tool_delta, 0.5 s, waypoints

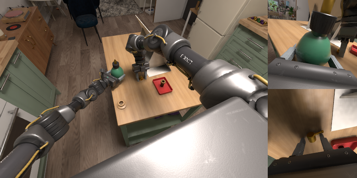R 57 634 541, 11 95 -31, 94 0 34, 50. L -115 605 570, 53 22 82, 84 0 -55, 92. Base. Head -24 55. Camera 651, 0 82 58, 100 0 0

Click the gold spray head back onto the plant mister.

R500500500500500500460 L500500500500500500490
